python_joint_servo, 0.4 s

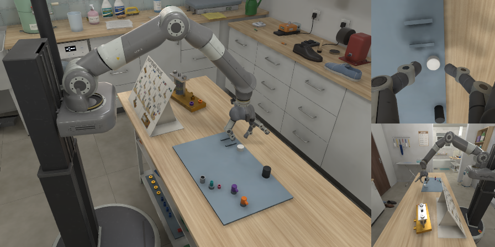R joints -2 57 0 80 -11 47 -18, 710 25 82, 3 1 -100, 99 11 3, 43, tips 0 -34 176, 30 124 157, 0 32 178, -30 124 157. Torso joints 880. Base. Camera 268 -1061 936, 14 81 -57, 99 -17 0
arm.servo_j([-0.040, 0.998, -0.006, 1.401, -0.195, 0.828, -0.307])
arm.gripper.move(0.043)
arm.move_thumb(0.000, -0.034, 0.176)
arm.move_index(0.030, 0.124, 0.157)
arm.move_middle(0.000, 0.032, 0.178)
arm.move_ring(-0.030, 0.124, 0.157)
torso.move(0.880)
base.move(0.000, 0.000, 0.000)

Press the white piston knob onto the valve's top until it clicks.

arm.servo_j([-0.013, 1.019, -0.001, 1.383, -0.195, 0.814, -0.334])
arm.gripper.move(0.044)
arm.move_thumb(0.000, -0.035, 0.176)
base.move(0.000, 0.000, -0.001)
